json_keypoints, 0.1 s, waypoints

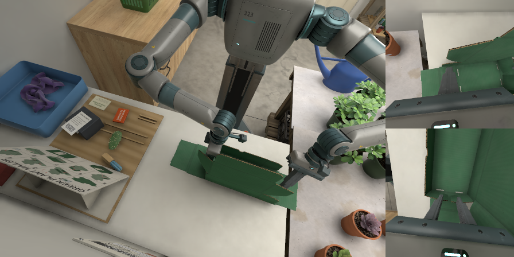R 560 -14 90, 2 -1 -100, 100 1 1, 44. L 600 287 126, 41 -18 -89, 1 -98 21, 0. Base. Camera 929 -10 875, -51 -14 -85, -35 94 5
{"right": {"points": [557.8, -13.5, 210.3, 527.7, -14.8, 89.8, 591.4, -14.2, 90.8]}, "left": {"points": [550.4, 308.9, 232.6, 599.9, 277.1, 127.6, 599.6, 296.6, 123.4]}, "base": [0.0, 0.0, 0.000]}

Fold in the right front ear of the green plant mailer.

{"right": {"points": [559.2, -14.8, 202.0, 527.1, -14.7, 81.9, 592.2, -13.9, 82.1]}, "left": {"points": [566.9, 320.5, 214.5, 624.7, 287.7, 114.1, 624.4, 307.1, 109.5]}, "base": [-0.7, 0.1, 0.000]}
